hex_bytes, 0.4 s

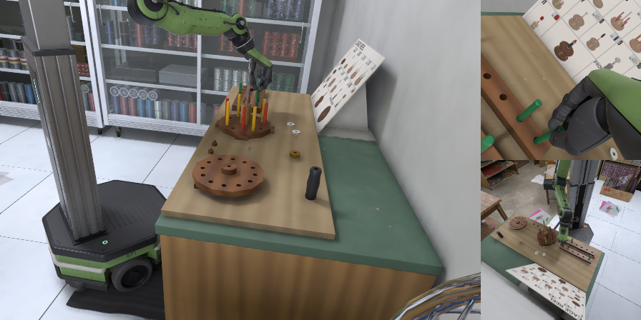R 85 324 1155, -1 100 -9, 98 3 20, 0, tips 15 39 124, 24 53 126, 6 53 125, -10 41 60. Base. Camera 1169, 3 48 88, 100 -7 0

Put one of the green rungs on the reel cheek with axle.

7747EB66E81C7F38DDFFF8008008008008008008008008008008117D5800800800
